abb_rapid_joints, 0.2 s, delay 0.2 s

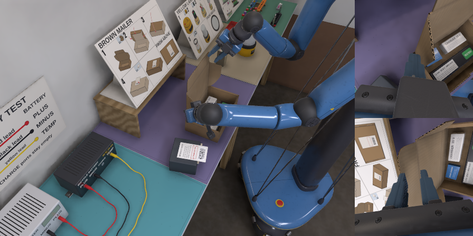R joints -19 4 129 -25 -106 -57, 496 -170 297, 50 -26 -82, -73 38 -57, 26. L joints -4 23 74 43 -81 -72, 617 30 173, 19 -69 -70, -96 -27 0, 0. Torso joints 786. Base. Camera 748 793 1012, -7 -66 -75, -100 10 1
T_ROB_R: MoveAbsJ [-18.7,4.2,129.0,-24.9,-106.0,-56.6], vmax, fine, tool0;
T_ROB_R: g_MoveTo 26.0;
T_ROB_L: MoveAbsJ [-3.7,22.8,73.6,43.4,-81.1,-71.8], vmax, fine, tool0;
T_ROB_L: g_MoveTo 0.0;
Set_torso [786.0];
Set_base [0.0,0.0,0.0];

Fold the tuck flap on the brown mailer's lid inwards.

T_ROB_R: MoveAbsJ [-21.1,16.5,114.1,-26.6,-108.4,-49.8], vmax, fine, tool0;
T_ROB_L: MoveAbsJ [-3.7,23.0,73.4,43.5,-81.3,-72.1], vmax, fine, tool0;
T_ROB_L: g_MoveTo 0.2;
Set_base [-0.2,0.0,0.0];
